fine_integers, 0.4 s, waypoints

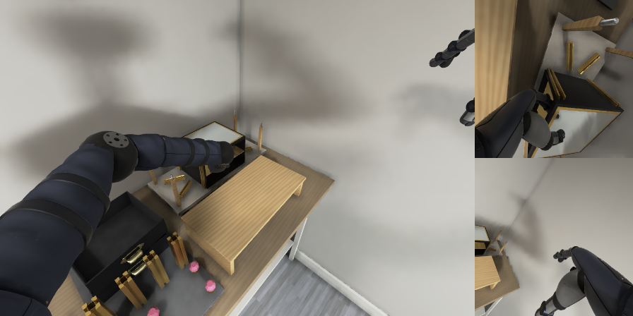R 519 -251 562, 42 4 -91, 90 8 42, 96, tips 15 -12 123, 23 106 124, 6 106 125, -10 40 66, -21 39 60. L 777 248 165, 89 44 -14, 12 6 99, 36, tips 15 -21 125, 24 -72 126, 7 -72 125, -10 -40 66, -21 -39 59. Base. Head 11 39. Camera 135 16 681, 77 15 -62, 19 -98 0
51851,-25099,56235,18989,20744,4600,9600,1508,-1227,12299,2329,10554,12429,616,10630,12534,-988,3983,6647,-2133,3867,6004,77696,24767,16452,10322,16624,14449,3582,1525,-2130,12454,2394,-7208,12560,652,-7217,12514,-1013,-4015,6598,-2137,-3933,5925,0,0,0,1903,6731

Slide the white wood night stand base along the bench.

51820,-25092,56229,18987,20746,4597,9600,1492,-1200,12307,2312,10562,12425,619,10631,12534,-991,3990,6644,-2105,3864,6044,77652,24762,16433,10331,16608,14442,2402,1528,-2779,12455,2394,-6551,12561,651,-6671,12515,-1018,-4006,6594,-2110,-3930,5925,0,0,-3,1884,6730
